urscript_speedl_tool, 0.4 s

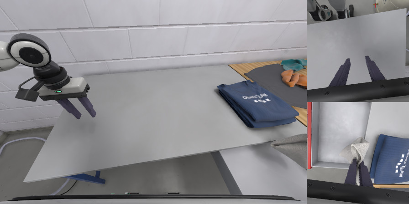R 672 351 151, -3 98 18, -17 -18 97, 9. L -286 357 250, 0 100 0, -99 0 -14, 50. Base. Head 0 48. Camera 1326, 0 74 67, 100 0 0

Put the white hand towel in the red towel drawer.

speedl(in_tool([-0.081, -0.011, 0.107, -0.02, -0.01, 0.03]), a=5) # right
rq_move(244) # right
speedl(in_tool([0.000, 0.000, 0.000, 0.00, 0.00, 0.00]), a=5) # left
rq_move(156) # left
set_base([0.000, 0.000, 0.000])
set_head([0.00, 0.00])
